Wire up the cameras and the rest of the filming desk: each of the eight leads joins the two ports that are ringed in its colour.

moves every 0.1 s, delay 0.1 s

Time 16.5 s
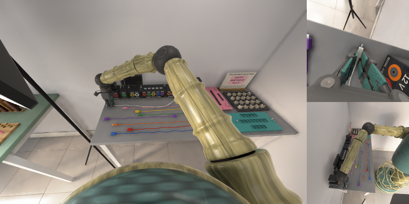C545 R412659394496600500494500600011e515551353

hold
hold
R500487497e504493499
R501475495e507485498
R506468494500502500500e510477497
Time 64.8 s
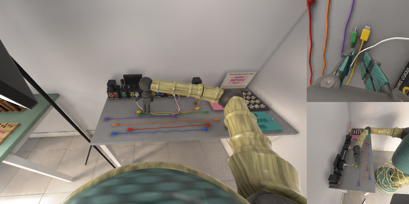C545 R488655378497600500497500600028e607603350

R492508499e492506502
R485503500e486503505
R480501500e482501507
R480500499e481501507
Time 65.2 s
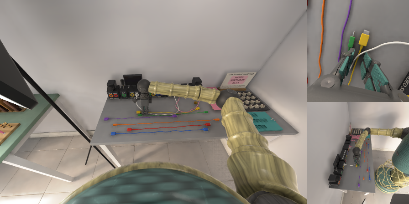C545 R483658378497600500497500600028e604605351

R483500499e486502505
R487499499
R491500500
R494500500
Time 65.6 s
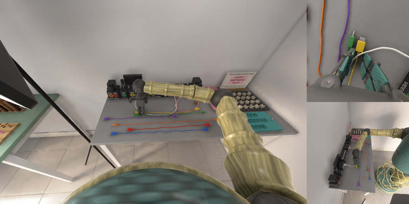C545 R476658377497600500497500600028e597605354

hold
hold
R500499500500500500490
R500500500500500500490
R500500500500500500490
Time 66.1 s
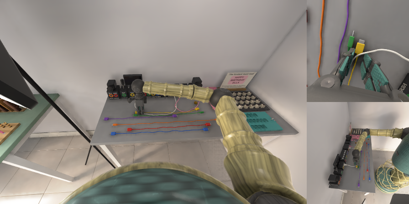C545 R475658377497600500497500600028e596605354

R500500500500500500490
R500500500500500500490
R500500500500500500490
hold
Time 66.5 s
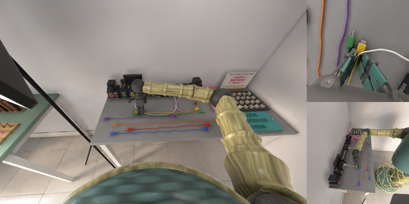C545 R475658377497600500497500600019e596605354

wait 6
R500501500
hold
hold
R499489501e499497501
R498476503e497490503
R496465504e495482505
R495461504500501500500e495479505
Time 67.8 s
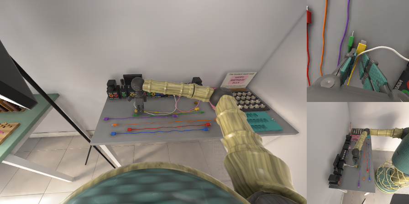C545 R475653378497600500497500600019e595603355

R493465506500504500500e492482505
R491474507500508500500e489487505
R491486506500515500500e489494504
R491495506500522500500e490498503
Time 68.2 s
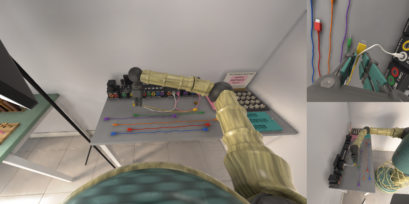C545 R472639380497600500504500600019e592596357

R491500506500526500500e491502502
R491502506500527500500e491503502
R490504507500526500500e490504502
R489505507501526500500e489505502
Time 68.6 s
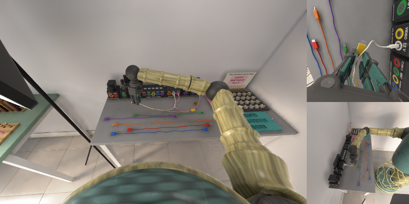C545 R469638383497600500540501592019e588596358

R489505507501526500500e489504502
R489505507500526500500e489504502
R490504507500526500500e488504502
R490505507500526500500e488503502
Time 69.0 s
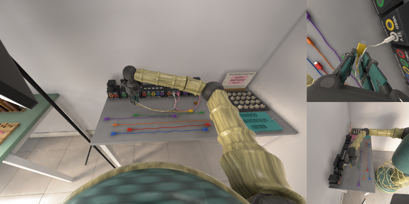C545 R464640386497600502572501569019e582598359

R490505507501526500500e487503502
R492505508501526500500e490505501
R493505508500526500500e490505501
R493506509500524500500e490505501
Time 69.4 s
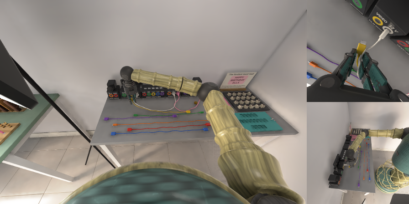C545 R460642390498600503594501535019e577599360

R492508513501517500500e489505501
R492511516501510500500e488504501
R494511516e492504500
R497510514e494504500
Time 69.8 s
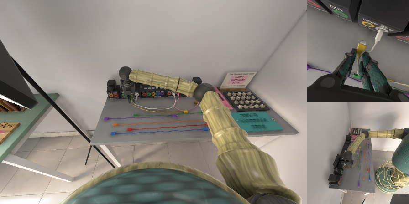C545 R457646395499600503600500509019e572601360

R499507509
R500503504
R500501501500501500500
hold
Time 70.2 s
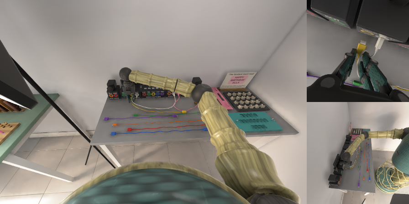C545 R455649399499600503600501508019e570602360

R500500500
hold
hold
R500499504
R500499509
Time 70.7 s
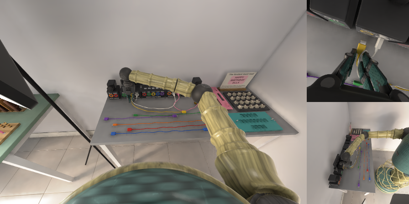C545 R456649399499600503600501507019e570602360

R500499511
R499499511
R499498509e496502500
R499499506e497502500
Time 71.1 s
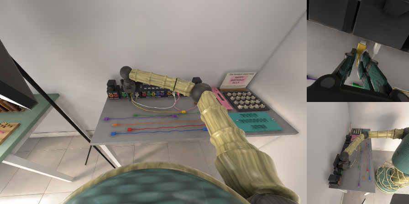C545 R456649404499600503600501507019e569601361

R500500506
R500500507
R500500508
R500501509
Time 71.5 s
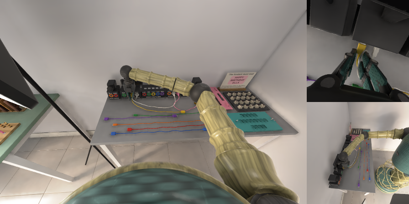C545 R455648406499600502600501507019e568601361

R500501510
R500501511
hold
hold
